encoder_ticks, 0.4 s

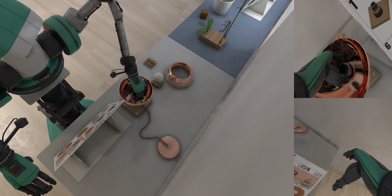R joints 118 66 -77 109 -97 89 -138, 499 -263 376, 1 0 -100, 100 0 1, 96, tips 15 -12 123, 21 106 124, 4 106 125, -13 107 122, -28 104 102. L joints -15 134 -5 125 62 -11 64, 459 292 106, 0 0 -100, -96 28 0, 44, tips 16 -17 124, 24 -76 125, 6 -76 125, -10 -41 58, -22 -41 52. Torso joints 241. Base. Camera 790 -114 1100, -24 39 -89, 78 63 6
3388,2800,1167,3284,943,3063,477,96,15,-12,123,21,106,124,4,106,125,-13,107,122,-28,104,102,1872,3578,1987,3466,2749,1919,2778,44,16,-17,124,24,-76,125,6,-76,125,-10,-41,58,-22,-41,52,241,0,0,2048

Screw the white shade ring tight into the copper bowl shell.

3387,2801,1167,3284,942,3062,477,96,15,-12,123,21,106,124,4,106,125,-13,107,122,-28,104,102,1793,3716,1927,3330,2453,2330,2838,30,17,-38,120,23,-66,124,6,-66,123,-11,-42,57,-22,-42,51,242,0,0,2048
